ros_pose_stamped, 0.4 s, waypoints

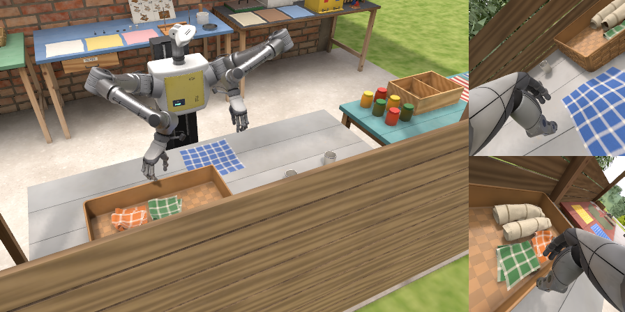R 661 -304 168, -3 8 -100, 45 -89 -8, 49, tips 13 18 134, 25 83 136, 6 83 135, -11 84 131. L 492 137 183, 0 0 -100, -100 0 0, 49, tips 13 -18 134, 25 -84 136, 7 -84 135, -11 -84 131. Base. Camera 1848 -509 1188, -71 33 -62, 42 91 0
right_pose: {position: {x: 0.6608, y: -0.3039, z: 0.1677}, orientation: {x: -0.972, y: -0.230, z: 0.006, w: 0.041}}
right_gripper: {position: 0.0494}
right_thumb: {thumb_x: 0.0132, thumb_y: 0.0178, thumb_z: 0.1343}
right_index: {index_x: 0.0248, index_y: 0.0833, index_z: 0.1355}
right_middle: {middle_x: 0.0064, middle_y: 0.0834, middle_z: 0.1354}
right_ring: {ring_x: -0.0113, ring_y: 0.0839, ring_z: 0.1310}
left_pose: {position: {x: 0.4917, y: 0.1367, z: 0.1829}, orientation: {x: 0.708, y: -0.706, z: -0.002, w: 0.001}}
left_gripper: {position: 0.0494}
left_thumb: {thumb_x: 0.0133, thumb_y: -0.0183, thumb_z: 0.1341}
left_index: {index_x: 0.0249, index_y: -0.0837, index_z: 0.1356}
left_middle: {middle_x: 0.0065, middle_y: -0.0840, middle_z: 0.1353}
left_ring: {ring_x: -0.0114, ring_y: -0.0843, ring_z: 0.1312}
base: {forward: 0.0000, left: 0.0000, turn_left: 0.000}

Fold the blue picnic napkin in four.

right_pose: {position: {x: 0.5726, y: -0.2064, z: 0.1713}, orientation: {x: -0.891, y: -0.454, z: 0.010, w: 0.018}}
right_gripper: {position: 0.0497}
right_thumb: {thumb_x: 0.0132, thumb_y: 0.0174, thumb_z: 0.1344}
right_index: {index_x: 0.0247, index_y: 0.0834, index_z: 0.1355}
right_middle: {middle_x: 0.0064, middle_y: 0.0835, middle_z: 0.1354}
right_ring: {ring_x: -0.0112, ring_y: 0.0840, ring_z: 0.1310}
left_pose: {position: {x: 0.4817, y: 0.1228, z: 0.1592}, orientation: {x: 0.708, y: -0.706, z: -0.002, w: 0.001}}
left_thumb: {thumb_x: 0.0134, thumb_y: -0.0183, thumb_z: 0.1341}
left_index: {index_x: 0.0248, index_y: -0.0840, index_z: 0.1356}
left_middle: {middle_x: 0.0065, middle_y: -0.0832, middle_z: 0.1353}
left_ring: {ring_x: -0.0114, ring_y: -0.0844, ring_z: 0.1312}
